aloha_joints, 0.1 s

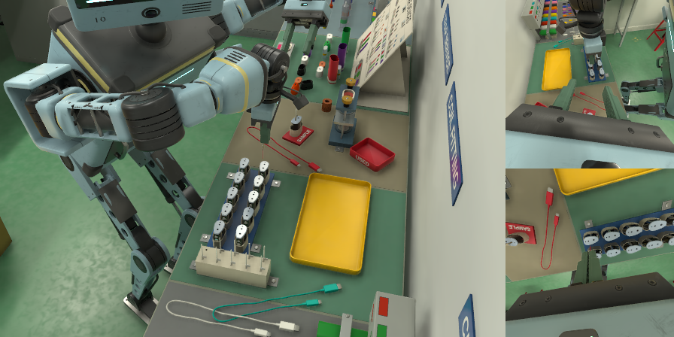R joints 142 1 -94 93 111 -85 66, 413 79 949, -2 0 -100, 42 -91 -1, 1. L joints 153 91 -87 129 -43 69 137, 364 264 1093, 24 -76 -61, -97 -14 -20, 50. Torso joints 330. Base. Camera 991 -685 1720, -46 57 -67, 78 63 0
[2.668, 1.588, -1.524, 2.247, -0.750, 1.208, 2.383, 0.46, 2.477, 0.018, -1.648, 1.624, 1.933, -1.486, 1.144, 0.01, 0.330, 0.000, 0.000, 0.000]

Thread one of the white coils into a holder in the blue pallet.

[2.668, 1.588, -1.524, 2.247, -0.750, 1.207, 2.383, 0.46, 2.468, 0.003, -1.653, 1.616, 1.922, -1.476, 1.155, 0.00, 0.330, 0.000, 0.000, 0.000]
